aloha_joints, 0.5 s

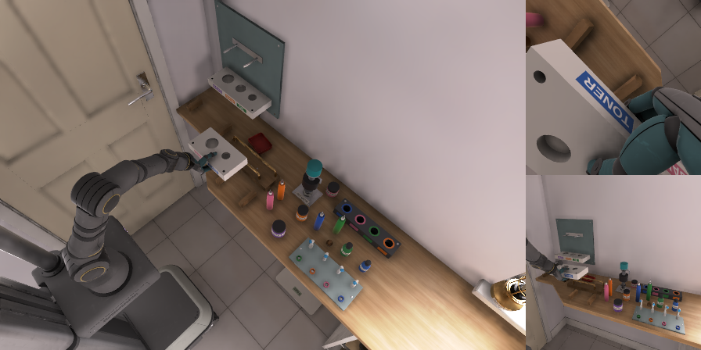R joints 9 25 28 114 89 -21 95, 584 82 205, 99 -1 -17, -17 -2 -99, 31, tips 12 18 104, 19 61 105, 3 62 105. Torso joints 590. Base. Camera 231 -537 1223, 36 37 -86, 72 -70 1
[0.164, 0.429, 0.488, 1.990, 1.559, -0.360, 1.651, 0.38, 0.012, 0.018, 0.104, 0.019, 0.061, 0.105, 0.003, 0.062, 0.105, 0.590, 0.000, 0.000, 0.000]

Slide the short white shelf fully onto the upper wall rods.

[0.237, 0.316, 0.600, 1.956, 1.948, -0.390, 1.286, 0.20, 0.016, 0.044, 0.096, 0.018, 0.043, 0.100, 0.003, 0.051, 0.102, 0.591, 0.000, 0.000, 0.000]
